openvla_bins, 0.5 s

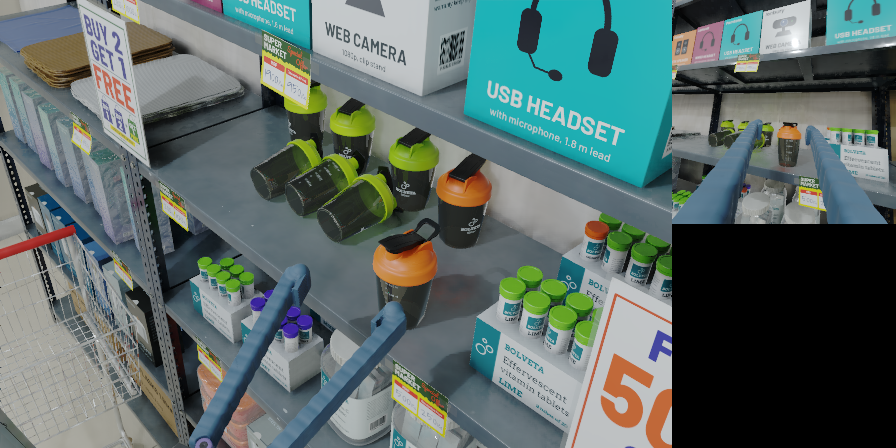R 9 102 886, 50 -63 60, 86 32 -39, 114. Camera 708, 0 -82 -57

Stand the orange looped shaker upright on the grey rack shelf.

done
